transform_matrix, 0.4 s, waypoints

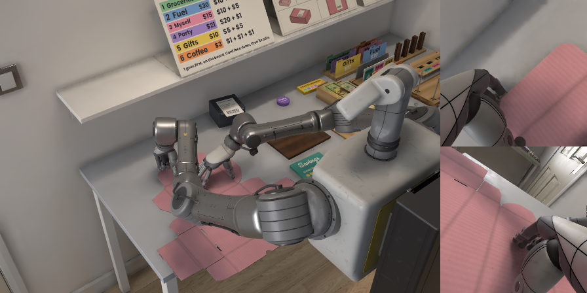R 631 40 17, 1 4 -100, 24 97 4, 104, tips 9 -10 133, 25 112 135, 8 110 136, -11 113 131. L 756 146 20, -37 4 -93, -92 12 37, 35, tips 14 -16 125, 16 -87 127, 7 -47 80, -11 -43 71. Base. Camera -405 729 1198, 64 -44 -63, -58 -81 -3
right matrix: -0.971 0.238 0.008 0.631 0.238 0.970 0.038 0.040 0.001 0.039 -0.999 0.017; gripper: 0.104; thumb: 0.009 -0.010 0.133; index: 0.025 0.112 0.135; middle: 0.008 0.110 0.136; ring: -0.011 0.113 0.131
left matrix: -0.127 -0.920 -0.371 0.756 -0.992 0.120 0.044 0.146 0.004 0.373 -0.928 0.020; gripper: 0.035; thumb: 0.014 -0.016 0.125; index: 0.016 -0.087 0.127; middle: 0.007 -0.047 0.080; ring: -0.011 -0.043 0.071
base: 0.000 0.000 0.000

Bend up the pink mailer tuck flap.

right matrix: -0.968 0.248 -0.026 0.629 0.249 0.968 -0.020 0.037 0.020 -0.026 -0.999 -0.003; middle: 0.001 0.121 0.137
left matrix: -0.190 -0.955 -0.228 0.754 -0.982 0.185 0.041 0.147 0.004 0.232 -0.973 0.030; gripper: 0.031; thumb: 0.014 -0.015 0.125; index: 0.017 -0.079 0.127
